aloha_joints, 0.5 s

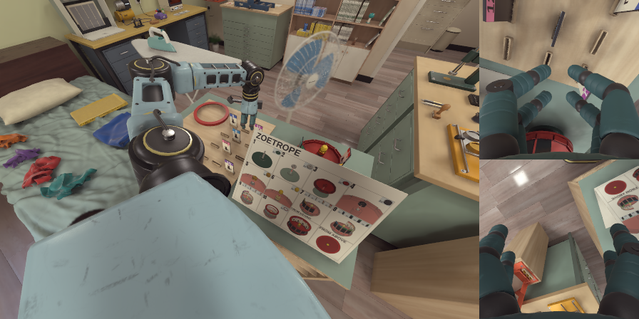R joints 128 54 -106 110 -65 97 144, 418 -215 355, 0 0 -100, 0 100 0, 112, tips 19 -66 131, 19 66 131, -19 66 131, -19 -66 131. L joints 73 88 -84 92 -91 79 51, 411 511 135, 0 -1 -100, 70 72 -1, 18, tips 18 17 131, 19 -17 131, -19 -17 131, -19 17 131. Torso joints 753. Base. Head 59 54. Camera 91 64 623, 30 50 -81, 85 -52 0
[1.276, 1.530, -1.460, 1.614, -1.585, 1.385, 0.882, 0.16, 0.018, 0.017, 0.131, 0.019, -0.017, 0.131, -0.019, -0.017, 0.131, -0.019, 0.017, 0.131, 2.233, 0.950, -1.852, 1.918, -1.128, 1.696, 2.512, 1.00, 0.019, -0.066, 0.131, 0.019, 0.066, 0.131, -0.019, 0.066, 0.131, -0.019, -0.066, 0.131, 0.753, 0.000, 0.000, 0.000, 1.023, 0.942]

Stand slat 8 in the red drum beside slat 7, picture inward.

[1.226, 1.659, -1.483, 1.630, -1.557, 1.316, 0.431, 0.16, 0.018, 0.018, 0.130, 0.019, -0.018, 0.130, -0.019, -0.018, 0.130, -0.019, 0.017, 0.131, 2.233, 0.948, -1.853, 1.916, -1.129, 1.696, 2.511, 1.00, 0.019, -0.066, 0.131, 0.019, 0.066, 0.131, -0.019, 0.066, 0.131, -0.019, -0.066, 0.131, 0.753, 0.000, 0.000, 0.000, 1.021, 0.941]
